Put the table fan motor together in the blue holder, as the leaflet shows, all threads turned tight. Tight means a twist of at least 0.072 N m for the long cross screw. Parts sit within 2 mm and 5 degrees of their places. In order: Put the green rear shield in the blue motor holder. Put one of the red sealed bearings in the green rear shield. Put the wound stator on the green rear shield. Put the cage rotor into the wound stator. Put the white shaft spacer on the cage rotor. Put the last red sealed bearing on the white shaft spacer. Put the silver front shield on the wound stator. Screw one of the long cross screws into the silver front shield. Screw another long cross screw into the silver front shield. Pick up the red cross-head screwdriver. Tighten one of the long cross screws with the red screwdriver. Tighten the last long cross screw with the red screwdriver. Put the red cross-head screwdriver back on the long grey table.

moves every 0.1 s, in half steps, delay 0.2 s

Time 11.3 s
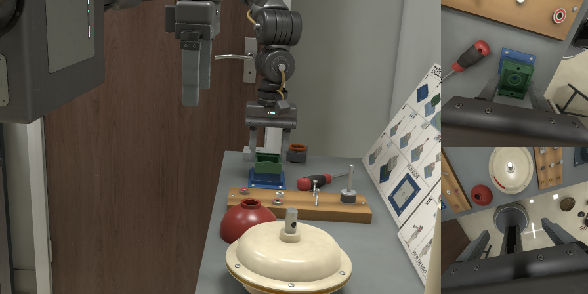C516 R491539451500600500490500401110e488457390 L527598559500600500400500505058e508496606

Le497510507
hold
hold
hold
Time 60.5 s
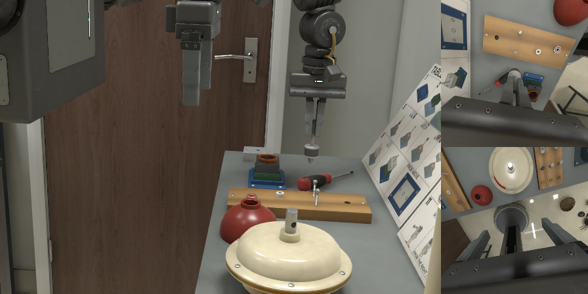C516 R491540451500600500490500401110e488457390 L545575541500600500400500506007e513484592

L441504563
L457506547
L472508529
L483508517
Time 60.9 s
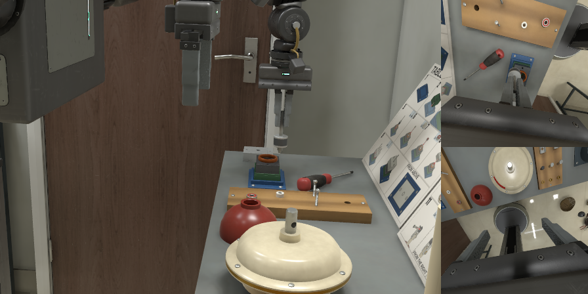C516 R491539451500600500490500401110e488457390 L531575555500600499400500506007e506484606

L490506510
L495506506
hold
L498502501
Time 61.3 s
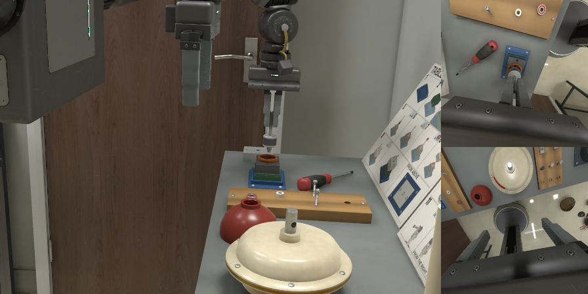C516 R491540450500600500490500401110e488457390 L528577559500600500400500506007e504485609

L500500500
hold
hold
hold
L500514500
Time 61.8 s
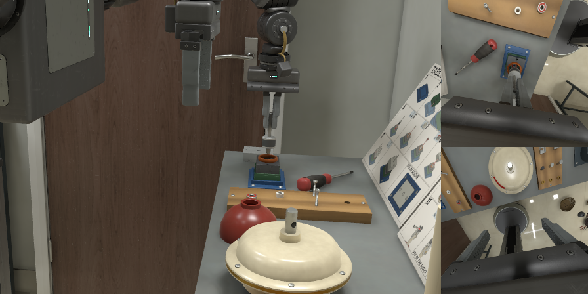C516 R491540450500600500490500401110e488457390 L528578559500600500400500506007e504485610

L500528500
L498532501
L500528500
L500534500
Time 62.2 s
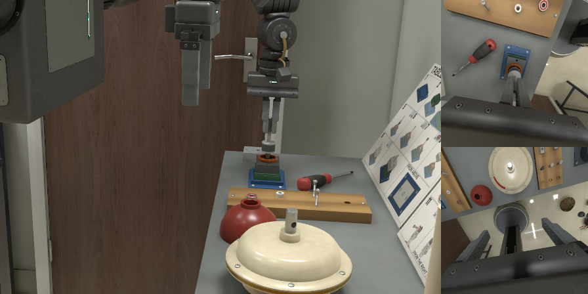C516 R491540451500600500490500401110e488457390 L528583559500600500400500506007e505488609

L499542498
L499536498e509518492
L500524500
L500512500
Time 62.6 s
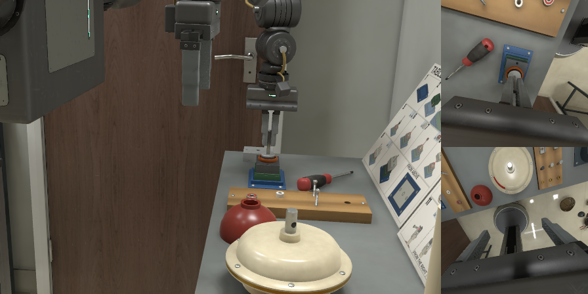C516 R491540451500600500490500401110e488457390 L528590559500600500400500506007e506493608

hold
hold
L500500500
hold
hold
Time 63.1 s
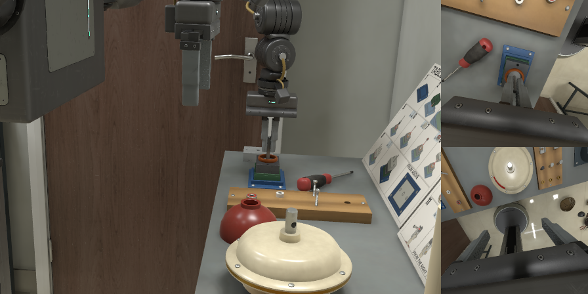C516 R491540450500600500490500401110e488457390 L528591559500600500400500506007e507494608

L500500500500500500515
hold
hold
hold
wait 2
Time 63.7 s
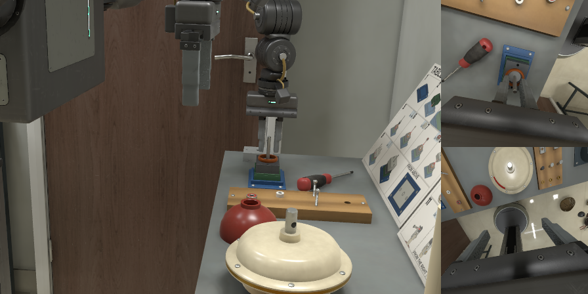C516 R491540450500600500490500401110e488457390 L528591559500600500400500506022e507494608

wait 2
L500482500
L499460498500500500505
L499430488
L502418474
L507448439
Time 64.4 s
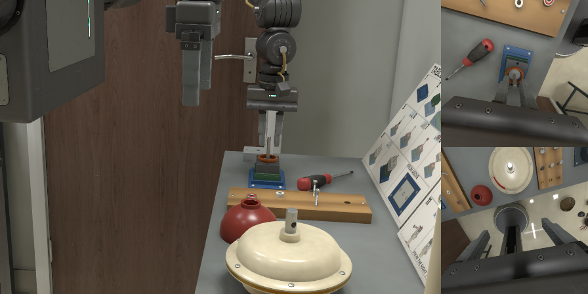C516 R491540451500600500490500401110e488457390 L528584558500600500400500506022e506489609

L511494410e545490420
L513534396e555512404
L514550400
L511560410
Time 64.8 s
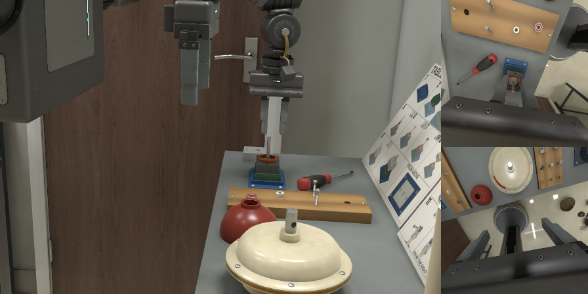C516 R491540450500600500490500401110e488457390 L530580543500600500400500506027e512486595

L507562419499500498500
L506554438
L504542456
L502530472
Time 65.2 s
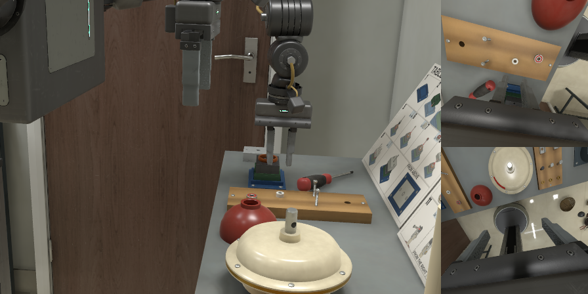C516 R491540450500600500490500401110e488457390 L531592526500600500400500506027e520495579

L501522484
L500514493
L501508497
L502506499
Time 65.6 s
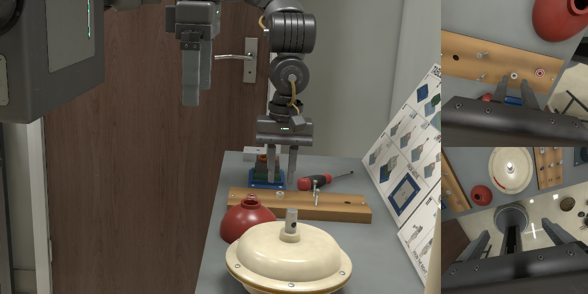C516 R491540450500600500490500401110e488457390 L532597522500600500400500506027e521499575

L500504500
hold
hold
hold
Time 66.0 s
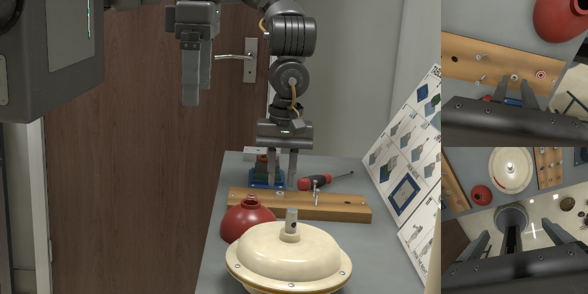C516 R491540450500600500490500401110e488457390 L532598522500600500400500506027e521500574

L500510500
L500518500
L498520501
L500516500
L500512500
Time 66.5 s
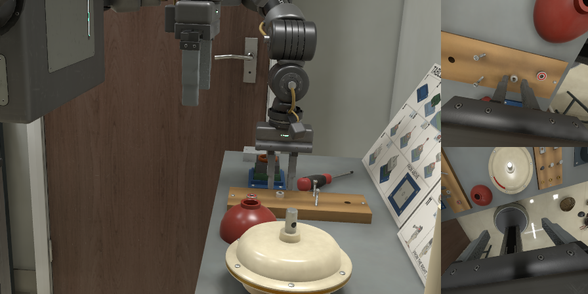C516 R491540450500600500490500401110e488457390 L532601522500600500400500506027e521502574

L500510500
Le501498497
L500504500
hold
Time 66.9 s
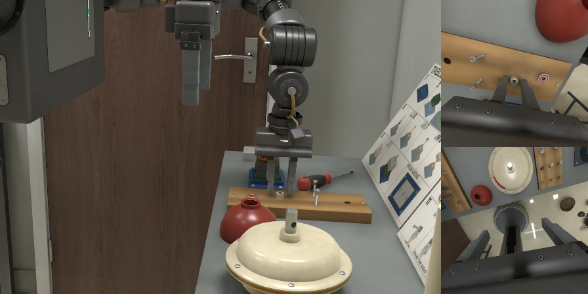C516 R491540450500600500490500401110e488457390 L532603522500600500400500506027e522503574

hold
L500498500500500500473
hold
hold
hold
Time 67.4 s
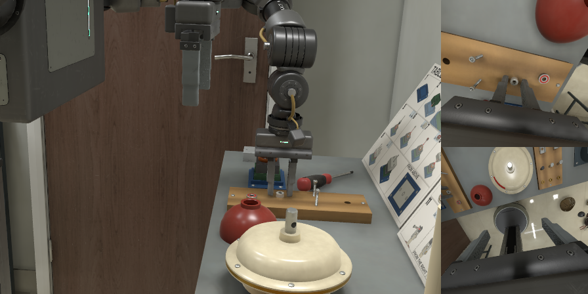C516 R491540450500600500490500401110e488457390 L532603522500600500400500506027e522503573

hold
hold
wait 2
L498482501
L497460507
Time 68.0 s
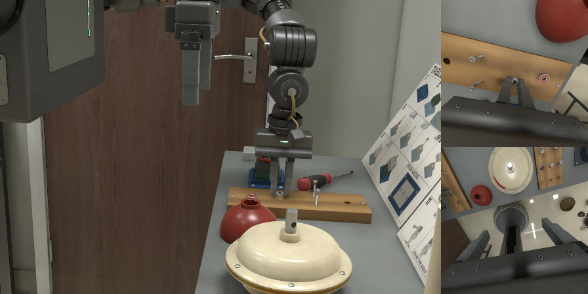C516 R491540450500600500490500401110e488457390 L532603522500600500400500506015e522503573

L496436529
L494422558
L489424583e467438582
L488436596
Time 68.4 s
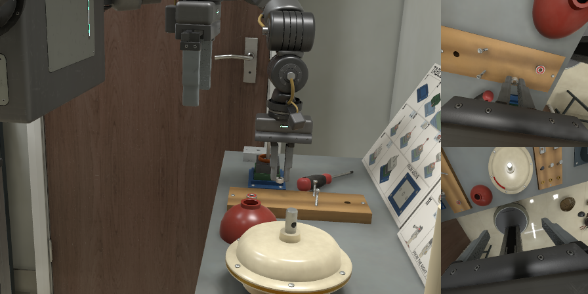C516 R491540450500600500490500401110e488457390 L531592528500600500400500506015e519495581

L487448601
L489458600
L489472583
L491484565
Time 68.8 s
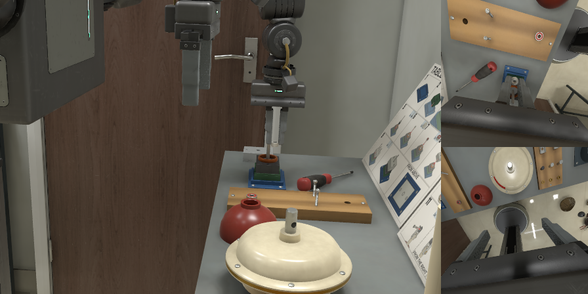C516 R491540451500600500490500401110e488457390 L529580548500600499400500506015e510486600

L495494545
L498502528
L499504516
L498506508
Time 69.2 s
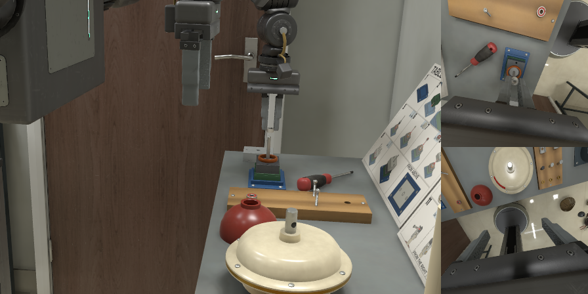C516 R491540451500600500490500401110e488457390 L528578558500600500400500506015e504486609

L499506503
hold
L500502500
hold
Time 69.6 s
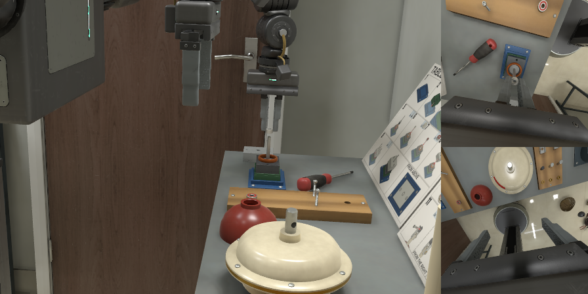C516 R491540450500600500490500401110e488457390 L528580559500600500400500506015e504487610

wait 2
L500506500
L500510500
L500512500
L500508500
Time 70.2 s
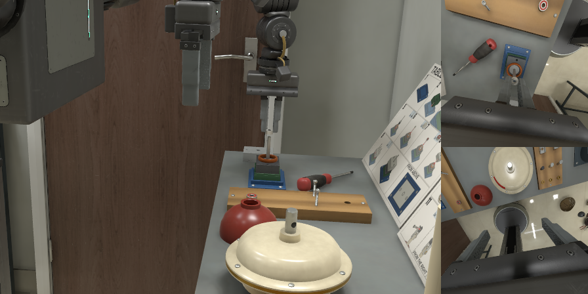C516 R491540450500600500490500401110e488457390 L528581559500600500400500506015e504487610

L500506500
hold
hold
hold
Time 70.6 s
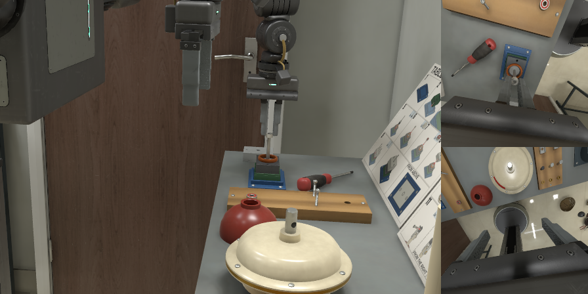C516 R491540450500600500490500401110e488457390 L528582559500600500400500506015e505488610

L500516500e503502498
L500534500
L500548500
L500552500
L498542501
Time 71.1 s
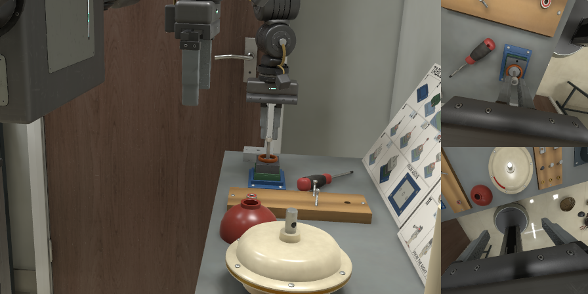C516 R491540450500600500490500401110e488457390 L528586559500600500400500506015e506491609

L500526500
L499512498
L499506498
hold
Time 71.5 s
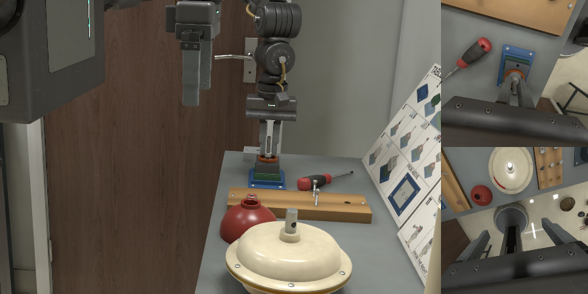C516 R491540451500600500490500401110e488457390 L528594559500600500400500506015e507495608

hold
L498500501
hold
hold
L500500500500500500510
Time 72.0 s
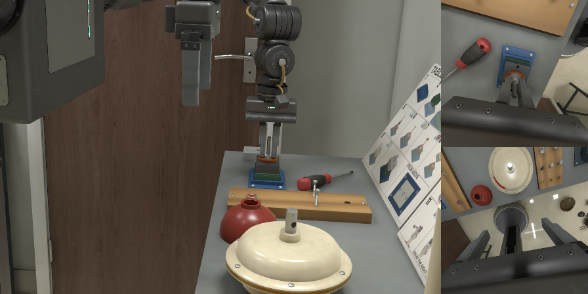C516 R491540451500600500490500401110e488457390 L528594559500600500400500506015e507496608

hold
hold
hold
hold
